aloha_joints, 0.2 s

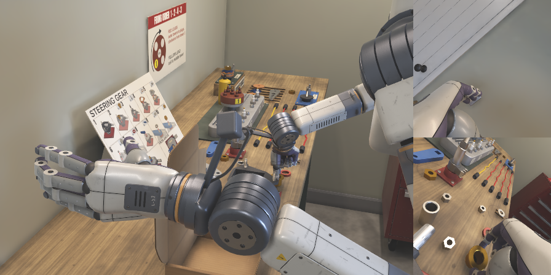R joints 26 47 -60 90 16 -88 121, 464 -381 32, -1 0 -100, 26 -97 0, 21, tips 15 22 124, 16 72 125, 6 43 68, -10 40 60, -21 39 55. L joints -33 18 49 135 54 -24 75, 400 467 458, 91 -40 3, -40 -91 -9, 96, tips 15 12 123, 21 -106 124, 4 -106 125, -13 -107 122, -28 -104 102. Torso joints 928. Base. Camera -19 886 725, 46 -79 -39, -86 -51 2
[-0.572, 0.322, 0.860, 2.364, 0.945, -0.412, 1.315, 1.00, 0.015, 0.012, 0.123, 0.021, -0.106, 0.124, 0.004, -0.106, 0.125, -0.013, -0.107, 0.122, -0.028, -0.104, 0.102, 0.451, 0.814, -1.048, 1.572, 0.276, -1.530, 2.118, 0.22, 0.015, 0.022, 0.124, 0.016, 0.072, 0.125, 0.006, 0.043, 0.068, -0.010, 0.040, 0.060, -0.021, 0.039, 0.055, 0.928, 0.000, 0.000, 0.000]

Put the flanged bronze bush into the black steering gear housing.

[-0.573, 0.322, 0.860, 2.364, 0.945, -0.411, 1.315, 1.00, 0.015, 0.012, 0.123, 0.021, -0.106, 0.124, 0.004, -0.106, 0.125, -0.013, -0.107, 0.122, -0.028, -0.104, 0.102, 0.452, 0.817, -1.047, 1.579, 0.278, -1.534, 2.117, 0.06, 0.017, 0.042, 0.119, 0.018, 0.050, 0.119, 0.006, 0.043, 0.065, -0.010, 0.041, 0.057, -0.021, 0.039, 0.053, 0.928, 0.000, 0.000, 0.000]
